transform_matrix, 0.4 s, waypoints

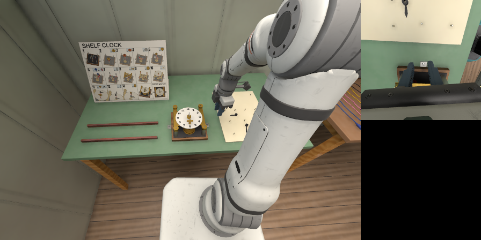R 456 -31 97, 0 1 -100, -98 -20 0, 28. Camera -2 150 625, 60 0 -80, 0 -100 0
matrix: 0.197 -0.980 0.000 0.456 -0.980 -0.197 0.008 -0.031 -0.007 -0.002 -1.000 0.097; gripper: 0.028

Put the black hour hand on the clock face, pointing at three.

matrix: 0.066 -0.998 0.000 0.504 -0.998 -0.066 0.003 -0.148 -0.003 0.000 -1.000 0.050
